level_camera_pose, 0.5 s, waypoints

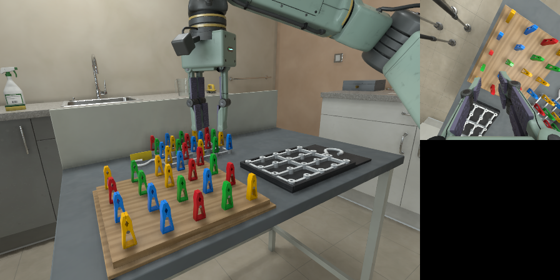R -1 78 418, 0 100 0, -86 0 52, 34. Camera 281, -1 27 96, 100 4 0
R500520354500600500414500552034

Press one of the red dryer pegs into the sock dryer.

R511542378500600500449499586034
